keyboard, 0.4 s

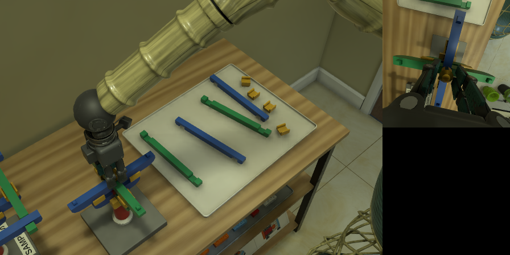R -198 889 581, 0 100 0, 59 0 -81, 37. Base. Camera 1147, 0 78 63, 100 0 0

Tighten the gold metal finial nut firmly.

> r2 s1 q36
